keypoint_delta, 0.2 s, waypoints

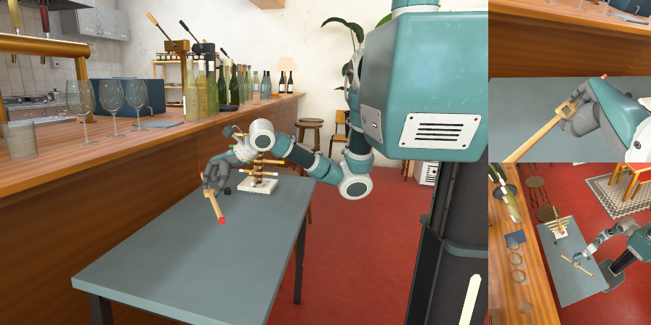R -94 319 816, -33 91 -27, -67 -2 74, 22, tips 15 21 124, 15 71 125, 6 45 63, -10 42 56, -22 42 51. Base. Camera 1215, 0 28 96, 100 -1 0

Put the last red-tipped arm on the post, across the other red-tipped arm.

R523471533467501533501501519t501517496i502483496m500500501r500501499l500500500 B500500500
